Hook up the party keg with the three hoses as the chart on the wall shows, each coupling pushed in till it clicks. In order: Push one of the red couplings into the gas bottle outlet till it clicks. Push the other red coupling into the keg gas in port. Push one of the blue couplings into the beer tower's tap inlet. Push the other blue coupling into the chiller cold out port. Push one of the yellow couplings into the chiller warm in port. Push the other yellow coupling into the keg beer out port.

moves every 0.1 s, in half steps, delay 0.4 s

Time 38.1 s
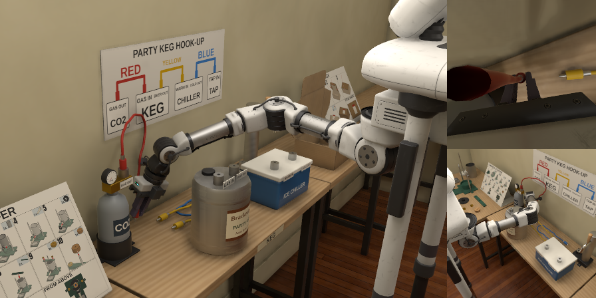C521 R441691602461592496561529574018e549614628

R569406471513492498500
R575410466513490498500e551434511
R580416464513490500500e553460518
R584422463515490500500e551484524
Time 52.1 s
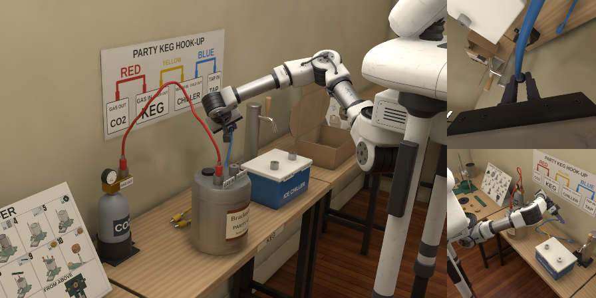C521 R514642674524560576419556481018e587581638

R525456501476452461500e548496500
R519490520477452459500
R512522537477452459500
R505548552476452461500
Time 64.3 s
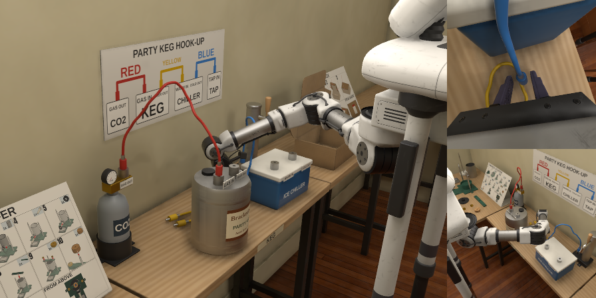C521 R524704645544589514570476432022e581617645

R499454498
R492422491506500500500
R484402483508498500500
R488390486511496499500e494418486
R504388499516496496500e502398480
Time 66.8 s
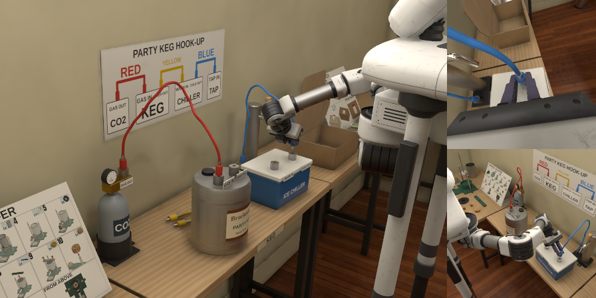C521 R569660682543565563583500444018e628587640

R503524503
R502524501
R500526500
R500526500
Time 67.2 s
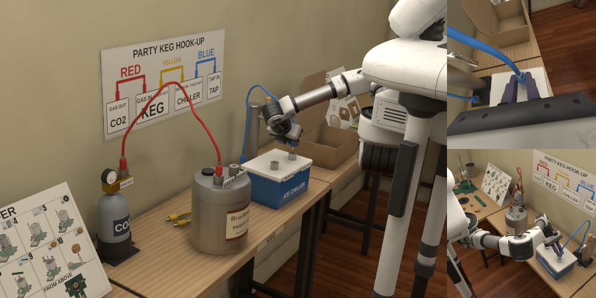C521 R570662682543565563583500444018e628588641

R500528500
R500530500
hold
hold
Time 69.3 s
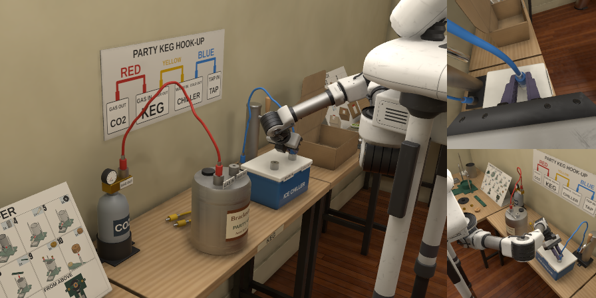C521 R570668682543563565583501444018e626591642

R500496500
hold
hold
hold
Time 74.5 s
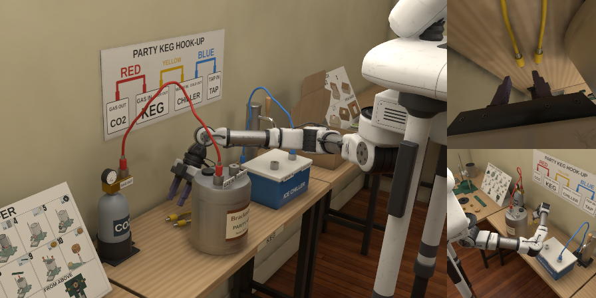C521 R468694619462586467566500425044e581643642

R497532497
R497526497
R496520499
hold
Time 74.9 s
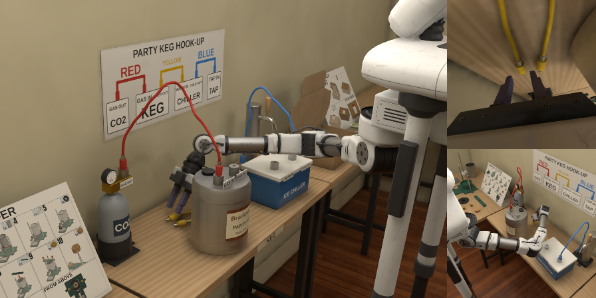C521 R467702618462586467566500425036e580647640

R500504500
hold
hold
hold
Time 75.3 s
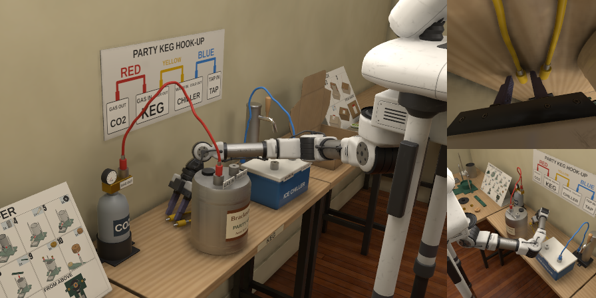C521 R467707618462587467566500425036e579649639

hold
hold
R500500500500500500464
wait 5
R500484500494506498500
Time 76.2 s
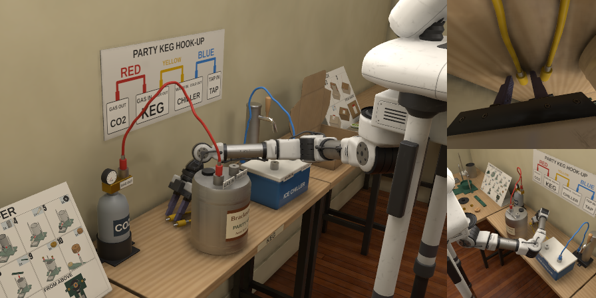C521 R467707617462587467566500425024e579649639

R498454501485516493500
R501426504476528491500
R510414509468536488500
R521412513462544488500
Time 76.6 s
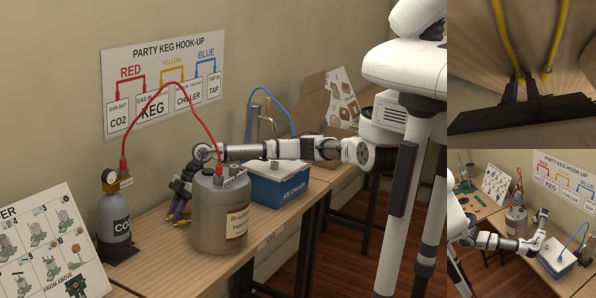C521 R467707617462586466565499424018e579649639

R529414515458548487500
R531418516458548485500e546498512
R532422518458546485500
R533426521458546485500
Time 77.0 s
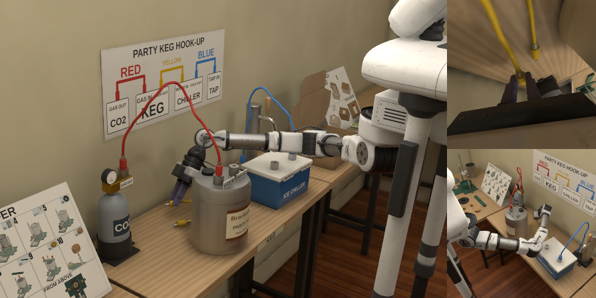C521 R468691619459581458544478413018e583645642

R537426524458548485500
R539428524458548485500
R541432525457546485500
R542438525457546485500
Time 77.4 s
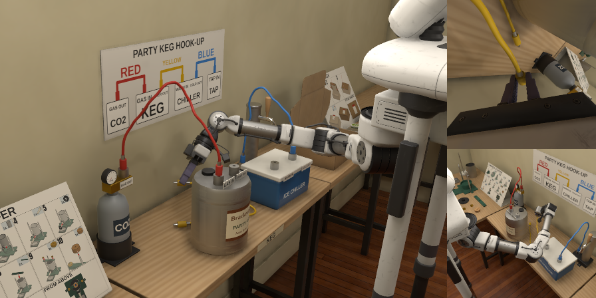C521 R475674623451572451511449415018e593644644

R544442526457546485500
R548448527457546485500
R554456527455544484500
R561466527455544482500
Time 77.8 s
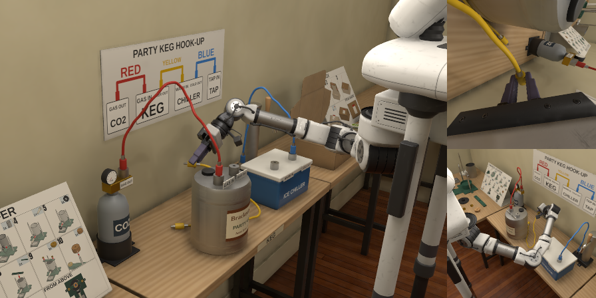C521 R483660628441563449478427435018e605643646

R567474527455544482500
R571482528455544482500
R573486528455544484500
R573490527455544484500
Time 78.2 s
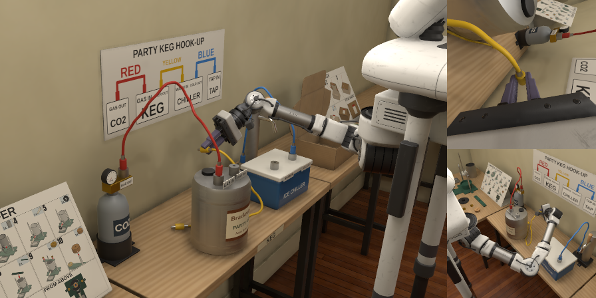C521 R494651634431554451454416471018e620642645

R575492527455544484500
R575496527455544482500
R577498528455544482500e582494458
R577502530455544484500e579494453
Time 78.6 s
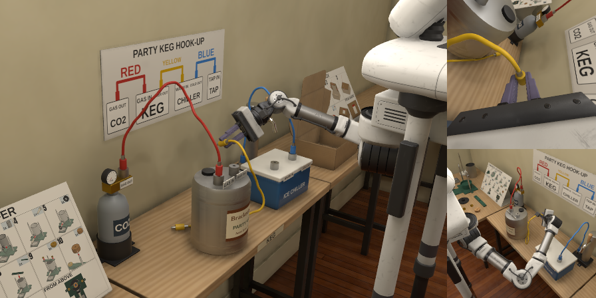C521 R508648640423548459442419514018e638642640

R578506532454544486500
R577510534454544486500
R576516533454542486500
R571522534454542486500
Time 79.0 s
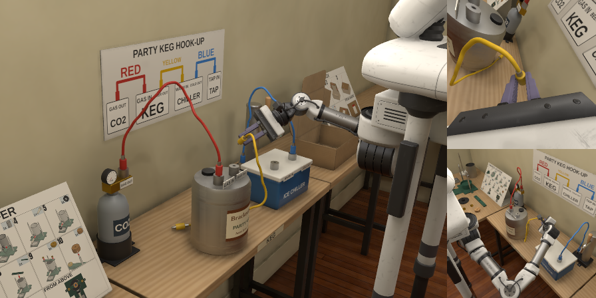C521 R524647645417546469445437555018e656641631

R567526533454540486500
R556528528458538487500
R544530522464534489500
R527534514469528493500
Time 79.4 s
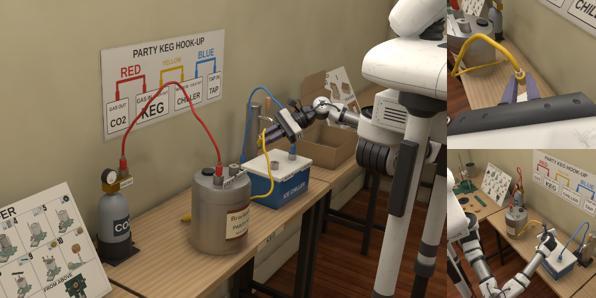C521 R540650652413546481463465586018e670637621

R512536510475520494500e509498490
R501528504483514495500e500500500
R498514501e499498502
R500502500498502499500
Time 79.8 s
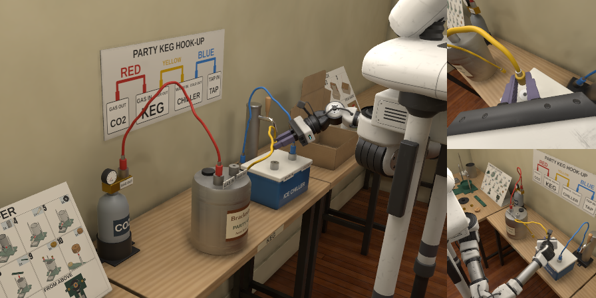C521 R549656657413549489484492598018e676633614

hold
R500500500
hold
hold
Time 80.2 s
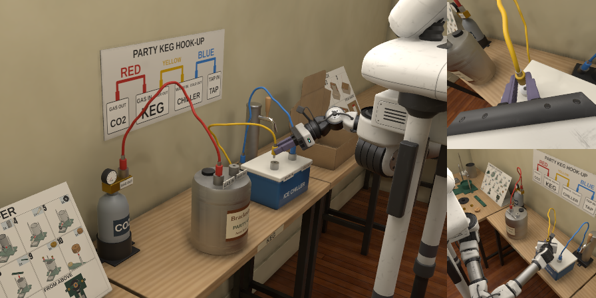C521 R549660658414550491490500599018e677633614

hold
hold
hold
hold
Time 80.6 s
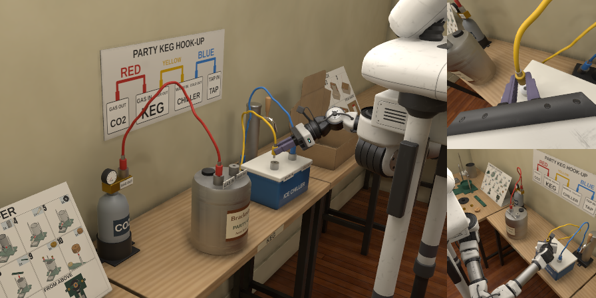C521 R549660658414550491490500599018e677633614

hold
hold
hold
hold
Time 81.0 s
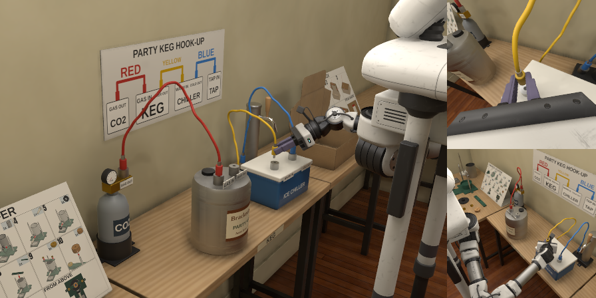C521 R549660658414550491490500599018e677633614

hold
hold
R504504501
R508508502
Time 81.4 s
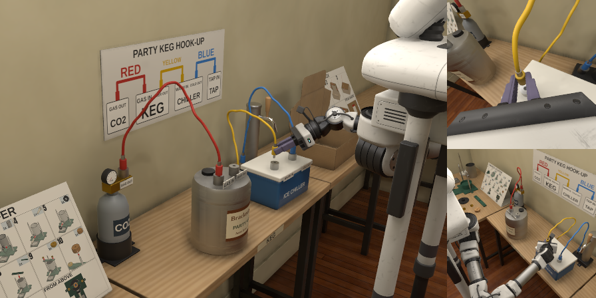C521 R549660658414550491490500599018e677633614

R508510502
R506512502
R504516501
R502522501
R500524500
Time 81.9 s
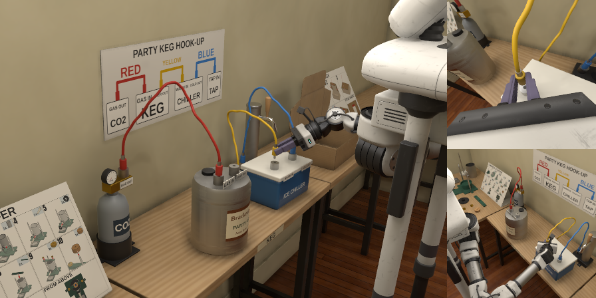C521 R550661658414550491489500599018e677634614

R500524500
R500524500
R500528500
hold
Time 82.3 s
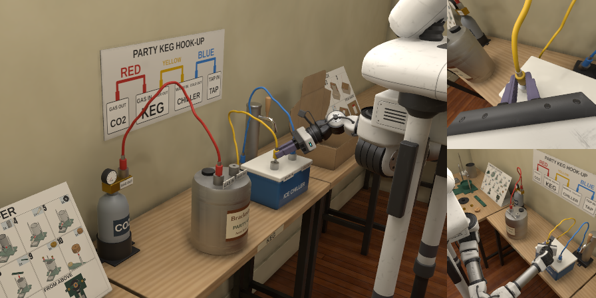C521 R551665658414549491489500599018e677636613

hold
hold
hold
hold
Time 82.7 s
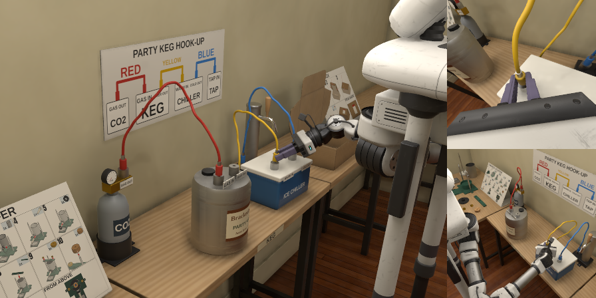C521 R551666658412547491490499599018e677638612

hold
hold
hold
hold
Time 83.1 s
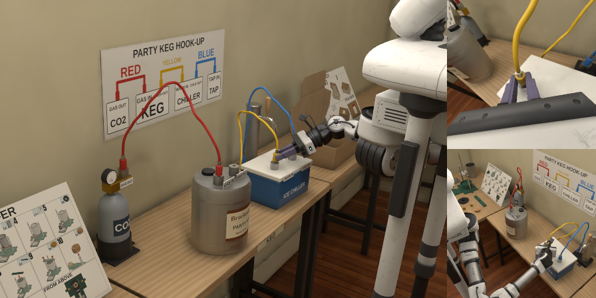C521 R551666658412547491490499599018e677638612

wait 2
R498528499
R498534499
R498538501
R500540500
hold
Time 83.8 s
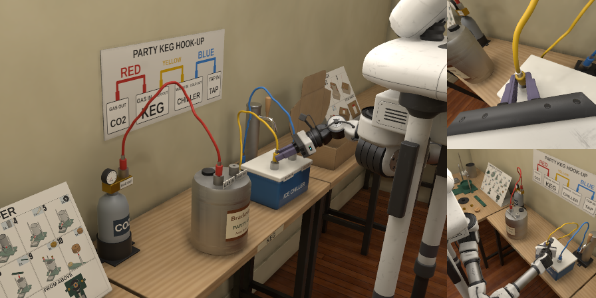C521 R551666658412547491490499599018e677638612

R500534500
R500530500
R500528500
R500518500
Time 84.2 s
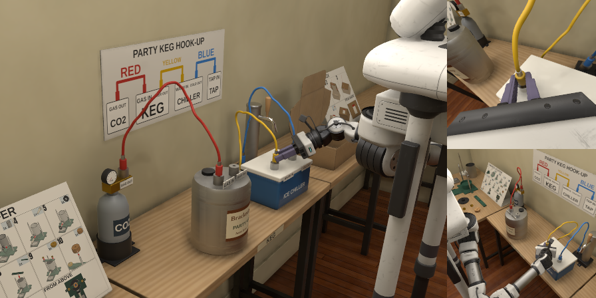C521 R550668658412546491490499599018e677640612

R500506500
R500498500
R500492500
hold
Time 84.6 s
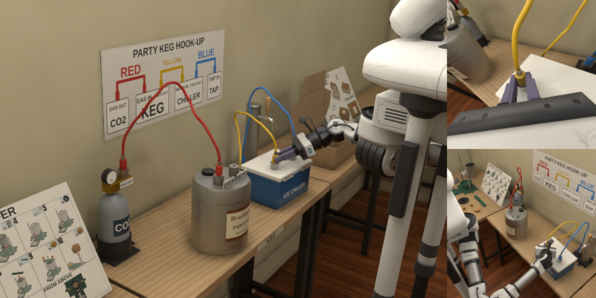C521 R550668658412546491490499599018e677640612

hold
hold
R501498498500500500500
hold
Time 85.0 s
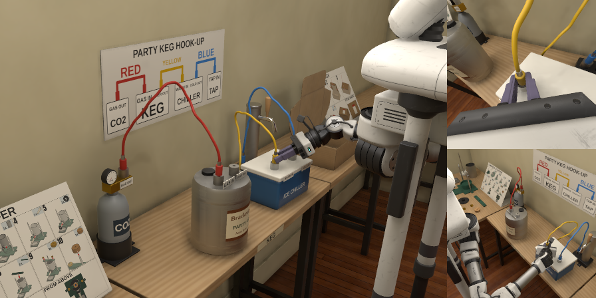C521 R550668658414550491490500599018e677636613

hold
hold
R500500500
hold
